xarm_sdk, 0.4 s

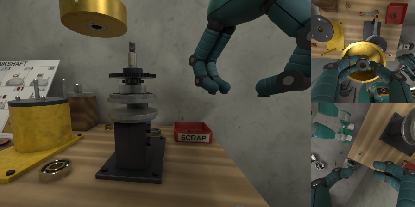R 343 -120 158, 0 0 -100, 94 33 0, 41, tips 0 -29 130, 12 28 131, -12 29 131. L 448 71 299, 1 1 -100, -21 -98 -1, 22, tips 0 21 144, 12 -18 146, -12 -18 146. Base. Head -5 8. Camera 188 -8 170, 99 -9 -14, -9 -100 0
right.set_servo_cartesian([342.6, -120.4, 157.6, 179.8, -0.2, 109.1])
right.set_gripper_position(273)
right.move_thumb(0.0, -29.4, 129.5)
right.move_index(11.5, 27.8, 131.2)
right.move_middle(-11.5, 28.5, 131.1)
left.set_servo_cartesian([447.8, 70.8, 299.3, -179.6, -0.2, -12.2])
left.set_gripper_position(145)
left.move_thumb(0.0, 20.8, 144.4)
left.move_index(11.5, -17.8, 146.1)
left.move_middle(-11.5, -17.9, 145.8)
base.move(0.0, 0.0, 0.0)
head.move(-5.0, 7.9)

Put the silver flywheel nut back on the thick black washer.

right.set_servo_cartesian([330.2, -133.2, 59.0, 179.8, -0.1, 119.4])
right.set_gripper_position(276)
right.move_thumb(0.0, -30.2, 129.6)
right.move_index(11.5, 27.9, 131.1)
right.move_middle(-11.5, 28.6, 131.0)
left.set_servo_cartesian([456.2, 13.2, 299.9, -179.9, -0.5, -12.2])
left.set_gripper_position(48)
left.move_thumb(0.0, -14.2, 125.3)
left.move_index(11.5, 11.8, 131.9)
left.move_middle(-11.5, 11.7, 131.6)
